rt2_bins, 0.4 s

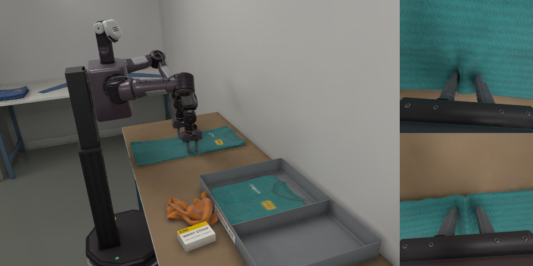R 434 -110 817, 0 0 -100, -100 0 0, 34. L 434 102 816, 0 0 -100, -100 -1 0, 31. Base. Camera 12 -1690 1645, 26 88 -40, 95 -31 -5

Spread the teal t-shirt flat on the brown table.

0 128 128 128 128 129 128 192 128 128 128 128 129 128 190 128 128 128
